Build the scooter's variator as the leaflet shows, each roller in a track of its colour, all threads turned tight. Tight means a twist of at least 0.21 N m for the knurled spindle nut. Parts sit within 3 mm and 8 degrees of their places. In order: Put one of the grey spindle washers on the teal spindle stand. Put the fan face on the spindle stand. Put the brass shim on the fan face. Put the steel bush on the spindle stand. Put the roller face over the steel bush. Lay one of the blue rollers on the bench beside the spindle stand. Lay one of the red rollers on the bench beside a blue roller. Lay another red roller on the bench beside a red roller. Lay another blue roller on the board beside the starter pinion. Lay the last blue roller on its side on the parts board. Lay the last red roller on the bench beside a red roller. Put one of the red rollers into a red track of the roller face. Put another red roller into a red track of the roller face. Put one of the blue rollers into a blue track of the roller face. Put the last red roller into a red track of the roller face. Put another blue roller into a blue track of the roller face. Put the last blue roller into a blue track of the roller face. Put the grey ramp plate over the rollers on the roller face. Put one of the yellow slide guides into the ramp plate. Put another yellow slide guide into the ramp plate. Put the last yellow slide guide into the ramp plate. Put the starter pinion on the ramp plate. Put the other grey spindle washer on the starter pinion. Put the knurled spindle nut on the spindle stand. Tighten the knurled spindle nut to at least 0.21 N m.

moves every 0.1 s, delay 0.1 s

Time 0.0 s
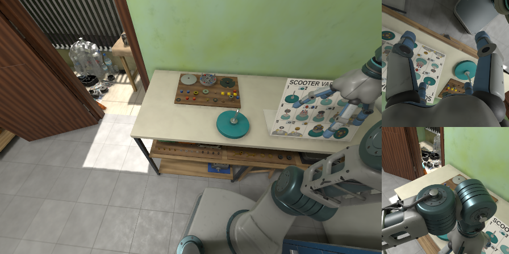C556 R617599332500600500409500541160t500407658i593500658m500593658r407500658e581547271

hold
R500497500
R500490500e500491500
R500482500e500482500
R500476500e500477500
R500476500e500478500
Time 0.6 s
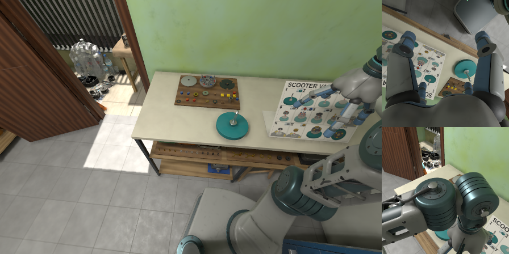C556 R617598332500600500409500541160t500407658i593500658m500593658r407500658e581547271

R500480500e500479500
R500489500e500484499
hold
hold
hold
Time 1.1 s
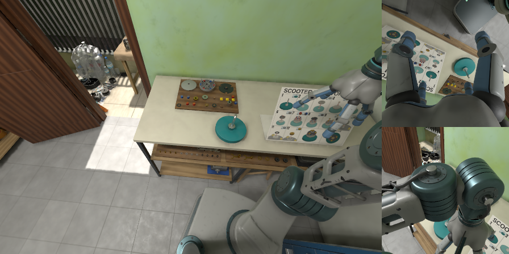C556 R617599332500600500409500541160t500407658i593500658m500593658r407500658e581547271

hold
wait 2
B500500504
B500500510
B500500518
B500500525
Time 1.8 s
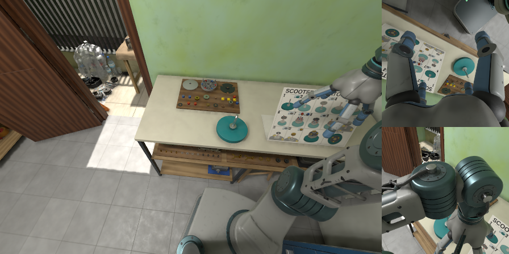C556 R617599332500600500409500541160t500407658i593500658m500593658r407500658e581547271

R499499500 B500500531
B500500537
B500500544
R500500501 B500500550
B500500555
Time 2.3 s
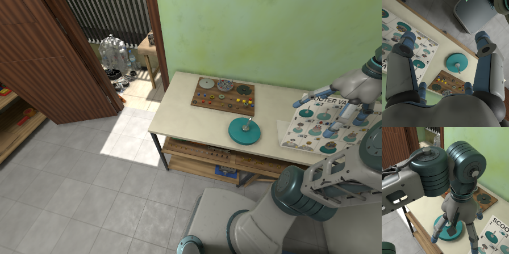C556 R617598332500600500409500541160t500407658i593500658m500593658r407500658e581547270

B500500559
R499500500 B500500564
B500500568
B500500572
B500500576
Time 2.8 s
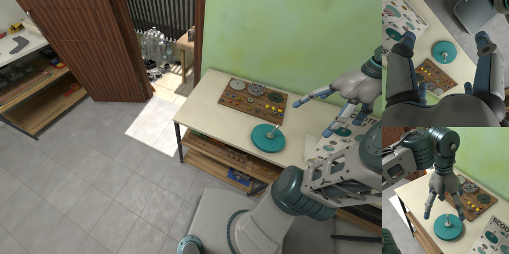C556 R617599332500600500409500541160t500407658i593500658m500593658r407500658e581547271

B500500579
B500500580
B500500581
B500500583
B500500584
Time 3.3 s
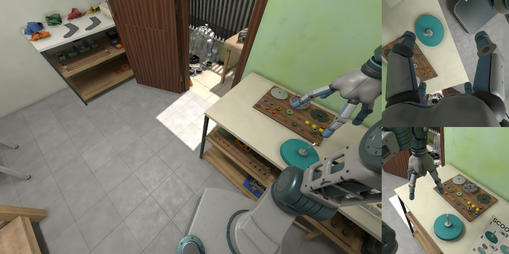C556 R617599332500600500409500541160t500407658i593500658m500593658r407500658e582547270

B500500583
B500500581
B500500580
B500500578
B500500576
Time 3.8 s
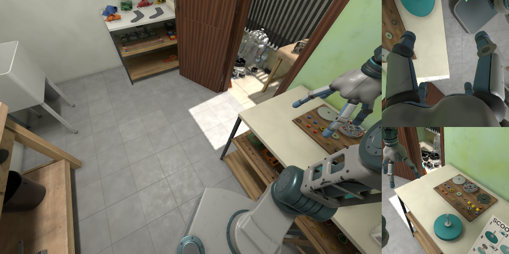C556 R617599332500600500409500541160t500407658i593500658m500593658r407500658e581547271

B500500572
B500500568
B500500563
B500500559
B500500554
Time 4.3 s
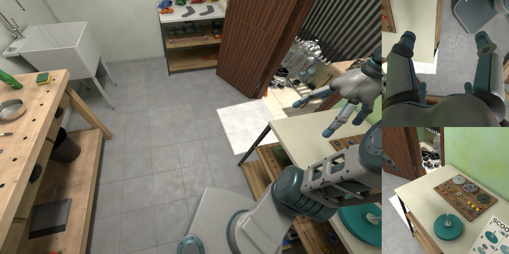C556 R617599332500600500409500541160t500407658i593500658m500593658r407500658e581547270

B500500548
B500500542
B500500536
R501500499 B500500529
B500500522
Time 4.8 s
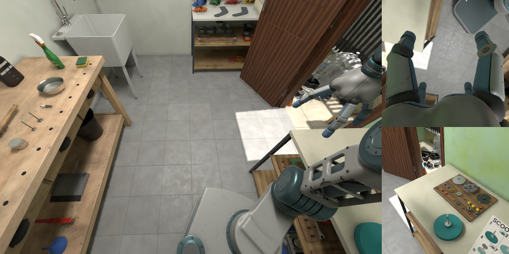C556 R617599332500600500409500541160t500407658i593500658m500593658r407500658e581547271

B500500516
R501500500 B500500509
B503500503
B513500500
B528500499
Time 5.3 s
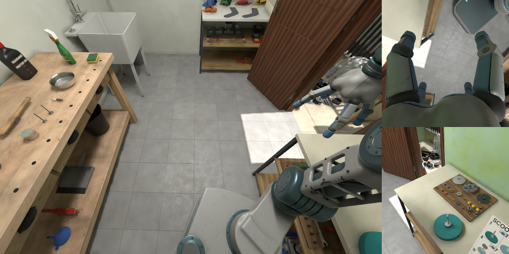C556 R618598332500600501409500542160t500407658i593500658m500593658r407500658e580547270

B542500499
B549500499
B549500499
B542500500
B529500500
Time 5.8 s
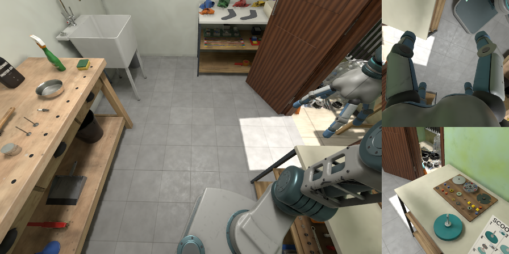C556 R617599331500600500409500541160t500407658i593500658m500593658r407500658e580547269

R499499498 B513500500
B503500496
B501500489
B502500479
B504500470
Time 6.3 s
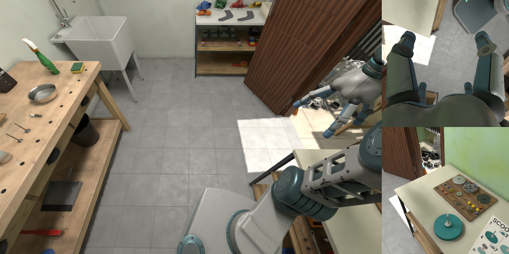C556 R617599331500600500409500541160t500407658i593500658m500593658r407500658e580547271

R501500499 B506500463
B507500456
R501500500 B507500449
B508499442
B509499436
